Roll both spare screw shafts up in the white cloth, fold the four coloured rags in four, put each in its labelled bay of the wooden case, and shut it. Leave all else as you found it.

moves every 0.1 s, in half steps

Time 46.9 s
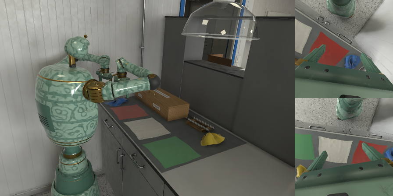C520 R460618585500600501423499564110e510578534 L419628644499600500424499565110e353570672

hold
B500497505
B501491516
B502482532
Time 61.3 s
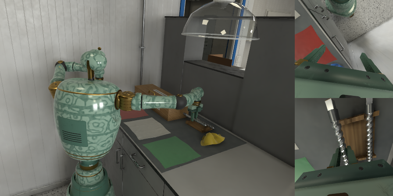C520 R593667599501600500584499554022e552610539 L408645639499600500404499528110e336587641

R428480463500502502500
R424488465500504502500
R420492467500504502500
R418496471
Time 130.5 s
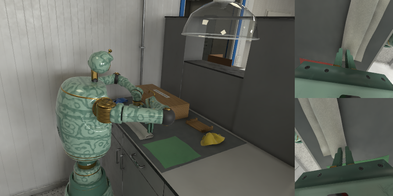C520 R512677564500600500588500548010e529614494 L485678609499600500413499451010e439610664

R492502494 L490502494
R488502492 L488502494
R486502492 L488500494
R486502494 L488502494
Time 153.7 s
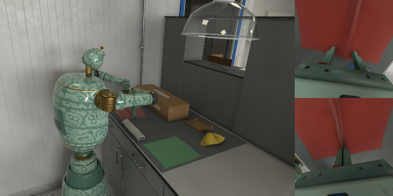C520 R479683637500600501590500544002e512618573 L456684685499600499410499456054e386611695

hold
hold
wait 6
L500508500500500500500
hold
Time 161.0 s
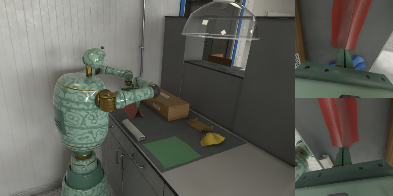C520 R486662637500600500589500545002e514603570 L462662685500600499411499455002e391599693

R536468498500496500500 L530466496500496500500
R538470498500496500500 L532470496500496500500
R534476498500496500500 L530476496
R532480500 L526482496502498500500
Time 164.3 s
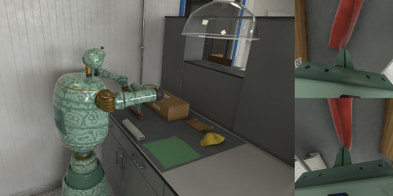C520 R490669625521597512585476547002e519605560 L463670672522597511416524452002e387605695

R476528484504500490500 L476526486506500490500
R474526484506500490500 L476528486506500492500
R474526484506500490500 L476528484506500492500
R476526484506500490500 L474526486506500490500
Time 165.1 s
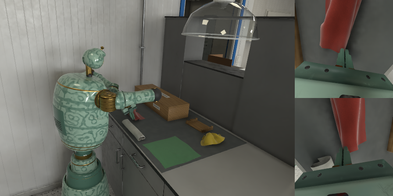C520 R479680619535592519580460545002e516609567 L453681666535592519420540455002e377613697

R484508490502500494500e488484520 L484510490502500496500
R490506492502500496500e490488514 L488506492502500496500
Re494492508 L494502496502500498500
R498500498 L498500498
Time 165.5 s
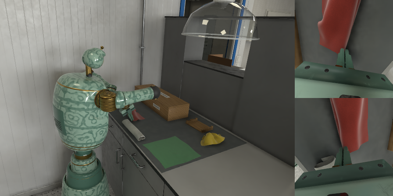C520 R477681618537591520579458544002e514606570 L451682665537590521421543455002e375614697

hold
hold
R496500498498500502500 L496500500500500502500
R494500500 L494500500498500504500
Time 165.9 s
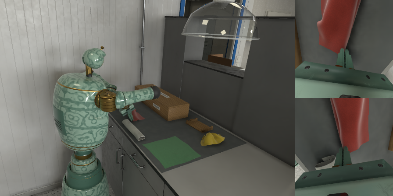C520 R477681618536591520580459544002e514606570 L450682665536591520421541455002e375614697

R492500500498500504500 L492500500498500504500
R488500500496500508500 L490500500496500506500
R486500500496500508500 L486502498496500508500
R488500500496500508500 L486500500496500508500
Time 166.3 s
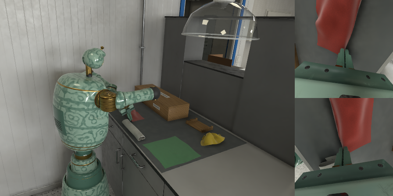C520 R474682619532593517581464546002e514608570 L448682665532593518419536454002e374614697

R488500498496500508500 L488500500496500508500
R490500498496500506500 L490500500496500508500
R492500500498500504500 L492500500
R494500500 L494500500498500502500
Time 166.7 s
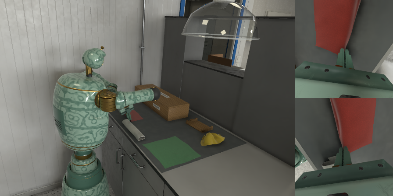C520 R473682618528595515583468546002e514609570 L446682665528595516417532454002e374613697

R496500500500500502500
L498500500500500502500
hold
hold
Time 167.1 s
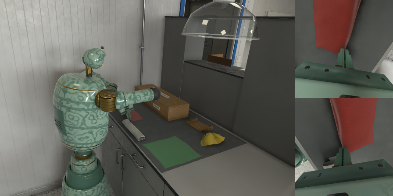C520 R472682619527595515583469546002e514609570 L446683666527595515417531454002e374613697

R500500498500500500510 L500498498500500500510
hold
R500498500500500500514 L500498500500500500512
R498498500 L500500500
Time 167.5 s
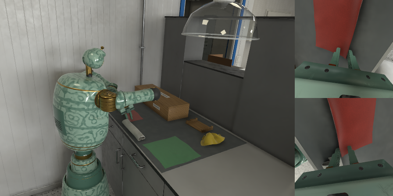C520 R473682619527595515583469546024e514609570 L446682665527595515417531454024e374613697

hold
hold
R500500500 L498500500
R500490500498498502500 L498490500498500502500
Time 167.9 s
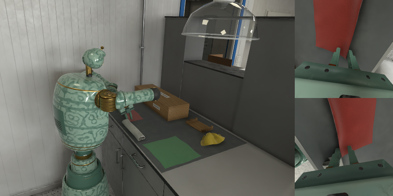C520 R472682618527595515583469546024e514609570 L446682665527595515417531454024e374613697

R502478502496498506503 L500478500496500506503
R504464504494500510500 L504464502494500508500
R508456504492500514504 L508454502494500512505
R510450504492500516500 L510450502492500514500
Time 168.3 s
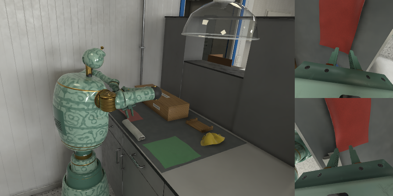C520 R473673619519598511585479548031e516606567 L447674666519598511415522452032e375608697

R514446504490500516504 L512446502490502516504
R518446506490500516500 L516446504490502518500
R518446506490500516504 L520446504490500518503
R518454504490500516500 L520452504492498516500
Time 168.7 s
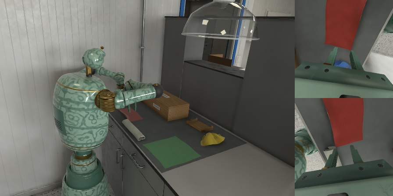C520 R477663620508600504586491549039e518601562 L450664667508600504413509452039e381601696

R518462504492502514500 L518460504492500512500
R514472502496502510500 L514472502494500508500
R508480502496500506500 L508482502496500506500
L504490502
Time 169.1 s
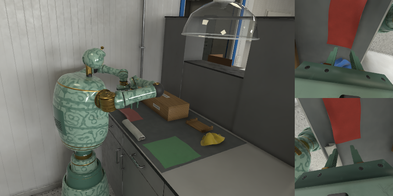C520 R480656621499600500587501549039e518598559 L454657668500600499413500451039e386597694

hold
hold
hold
R500500502500494500503 L500496508502500500503
R498500508500488500507 L502490520502500500504
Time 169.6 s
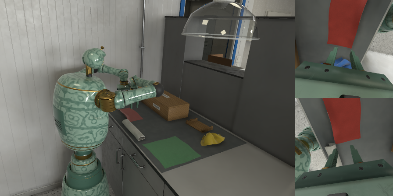C520 R480657621500600500586501551042e518598560 L454657668500600500413500451042e386597694

R494500512500482500500 L506484532
R492500516502476500504 L506482540
R492500518502472500500 L506480542
R492502520500468500505 L508478544500500500504
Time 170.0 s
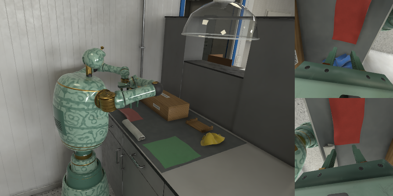C520 R479657625500600500576500565050e517597563 L455653676500600500413500451043e385595694

R492504520500468500500 L508480542
R492502520502470500504 L506482540502500500503
R492502520502470500500 L504482534
R492504518500468500500 L502482530
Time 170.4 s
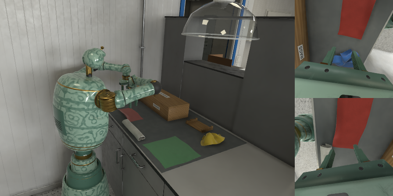C520 R477657629500600500562500579059e514597567 L457650684500600500413500451050e385592693

R492504518500468500500 L500486526
R492504520502470500505 L498488522500500502503
R492504520502470500500 L498488520
R492504520500468500500 L500488518
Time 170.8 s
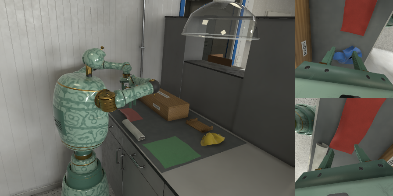C520 R476659633500600500539500592064e512596571 L457647690499600500413500452053e385591693

R492504520500468500500 L498488518
R490506520500470500504 L498488518
R490508518500470500500 L498488518
R492508518502470500500 L498490514500500500504
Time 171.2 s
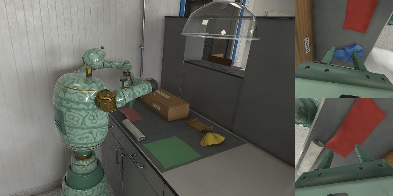C520 R474660638500600500516500599068e509596575 L457644694500600500413500452053e385590692

R492508518502468500500 L498492514
R492510518500468500504 L498492512
R492512518500470500500 L498492510
R492514518500470500500 L498492510
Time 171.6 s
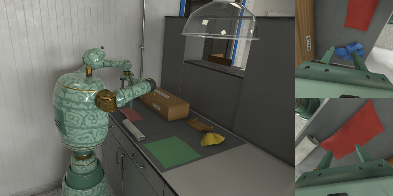C520 R472662642500600500495500600072e506597579 L457643697500600500413500452057e385589692

R490514516500468500500 L500494508
R490516516500470500504 L500496504502500500503
R492522514502470500500 L498496502
R492530512502470500500
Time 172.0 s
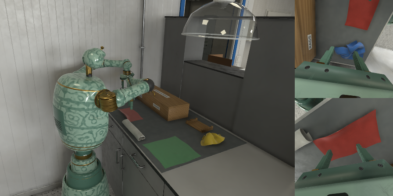C520 R470667646500600500470500595076e504599582 L457642699500600501413500452060e385589692

R494538510500472500500
R494542508500476500500
R496536506500484500500
R496524504502490500500
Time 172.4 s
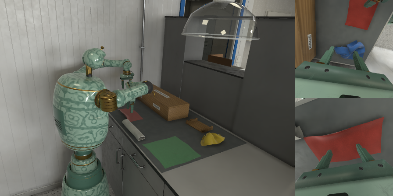C520 R470675648500600500453500588076e502603585 L457642699500600501413500451060e385589692

R496512500
R498504498500498500500
hold
R500498500
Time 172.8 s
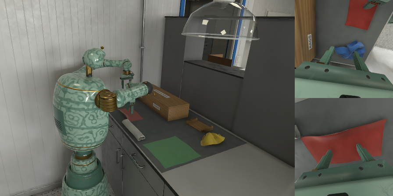C520 R469677648500600500451500587076e502604585 L457642699500600501413500451060e385589692

hold
R502504500
R502512500
R502516502
R502514502
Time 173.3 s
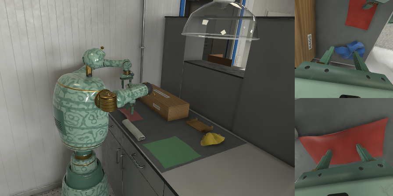C520 R470679648500600500451500587076e501606586 L457642699500600501413500451060e385589692

R504514500
R504514500
R502508500
hold
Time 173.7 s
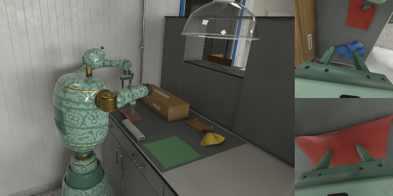C520 R470682649500600500451500587076e501607586 L457642699500600501413500451060e385589692

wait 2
R500500500
R500502500
R498504500
R498506498
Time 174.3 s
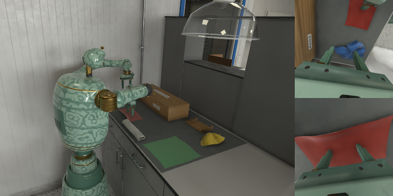C520 R470682649500600500451500587076e501608586 L457642699500600501413500451060e385589692

R500506498
R500506498
R500508498
hold
R500506498
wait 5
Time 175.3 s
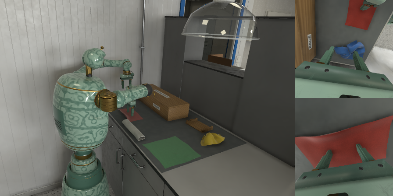C520 R470683649500600501451499587076e501608586 L457642699500600501413500451060e385589692

R500506498498500500492
hold
hold
hold
R500506498500500500495
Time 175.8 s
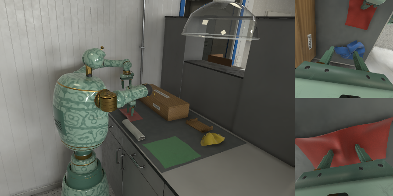C520 R470683649500600501451499587069e501608586 L457642699500600501413500451060e385589692

hold
hold
hold
R500506498498500500494
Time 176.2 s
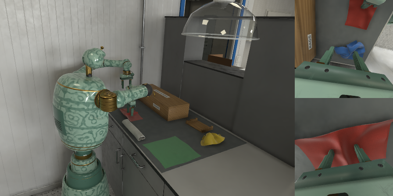C520 R470683649500600501451499587058e501608586 L457642699500600501413500451060e385589692

hold
hold
hold
R500506498500500500493
hold
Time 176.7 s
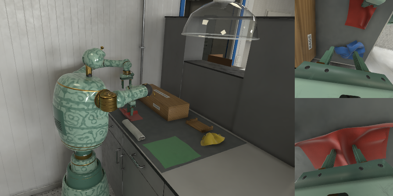C520 R470683649500600501451499587052e501608586 L457642699500600501413500451060e385589692

hold
hold
R500506498498502500495
hold
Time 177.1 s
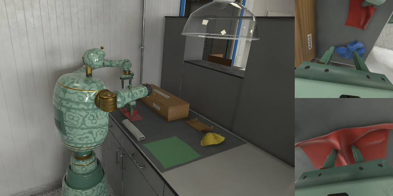C520 R470683649500600500452500588047e501608586 L457642699500600501413500451060e385589692

hold
hold
R500506498500500500494
hold
hold
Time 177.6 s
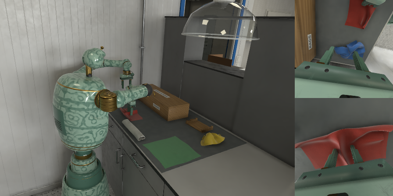C520 R470683649500600501452499588041e501608586 L457642699500600501413500451060e385589692

hold
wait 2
R500506498498500500508
hold
hold
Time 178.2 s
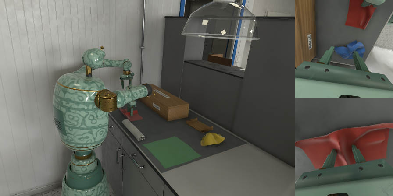C520 R470683649500600500452500588049e501608586 L457642698500600501413500451060e385589692

R500504498
R500504498500500500508
hold
R500504500500500500507
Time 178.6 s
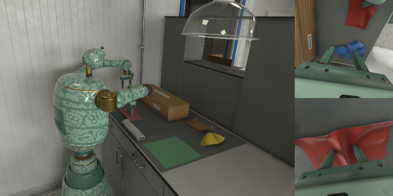C520 R470683649500600501452499588057e501608586 L457642699500600501413500451060e385589692

hold
R500504498498498500507
hold
R500504498500500500508 L500500500
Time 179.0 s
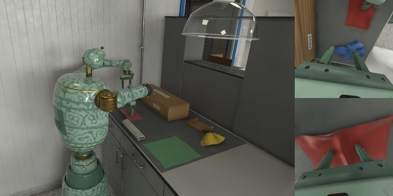C520 R470683649500600500451500587070e501608586 L457642699500600501413500451060e385589692

hold
hold
hold
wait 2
R500496500
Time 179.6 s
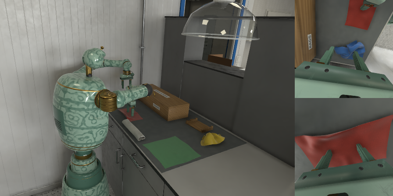C520 R470683649500600501452499587078e501608586 L457642699500600501413500451060e385589692

R498490500
R498484500
R498478498
R500476498498500498500
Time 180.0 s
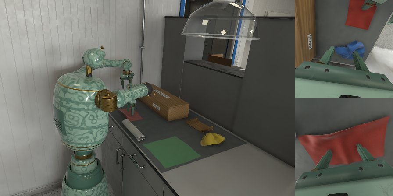C520 R470680649500600500452499587078e501606586 L457642699500600501413500451060e385589692

R500478498
R498484500
R498488500
hold
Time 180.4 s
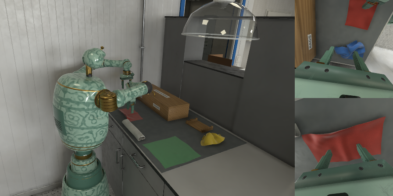C520 R470676649500600499452501587078e501604586 L457642699500600501413500451060e385589692

hold
hold
R506498486500500500494
R514494474500500500483
R522492460502500502500
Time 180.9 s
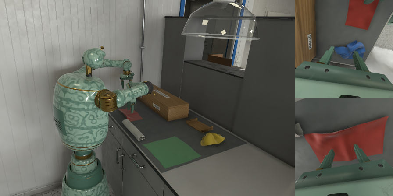C520 R472676646500600500451501587061e503603584 L457642699500600501413500451060e385589692

R525494452502500502486
R529494446
R531494444500500500487
R529496444500500502500
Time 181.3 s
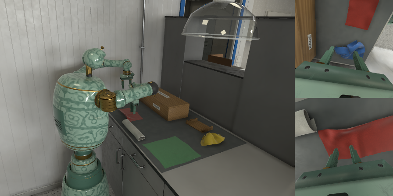C520 R478674635500600501451499587034e511601573 L457642699500600501413500451060e385589692

R527500444500500502496
R523508452
R520516462
R512518472
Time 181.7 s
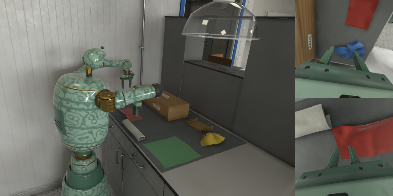C520 R483676625499600502451498587030e517601563 L457642699500600501413500451060e385589692

R508514482
R504506490
R500502496500500500497
hold
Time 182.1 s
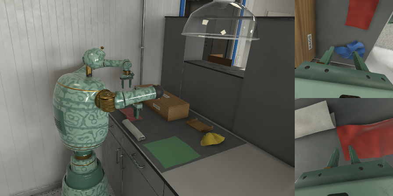C520 R484678622499600501451498587029e518602561 L457642699500600501413500451060e385589692

hold
hold
hold
R500504500
R500508502
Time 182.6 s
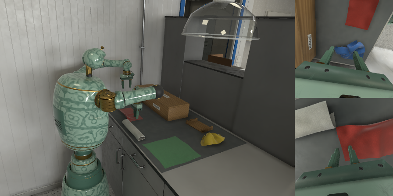C520 R484678623499600501451498587027e518602561 L457642699500600501413500451060e385589692

R498512502
R498512502
R500510500
R500510500
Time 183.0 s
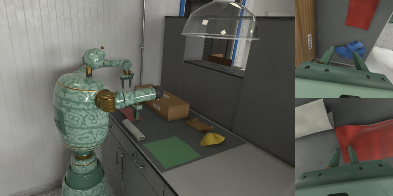C520 R484681623499600501451498587027e518604562 L457642699500600501413500451060e385589692

hold
hold
R498498500
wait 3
R500502500
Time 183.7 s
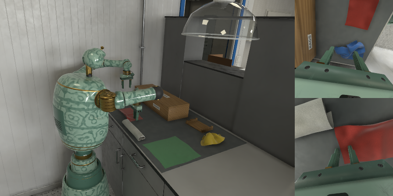C520 R484682623499600501451498587027e518604562 L457642699500600501413500451060e385589692

R500504500
R498506498
R498506498
R498506500
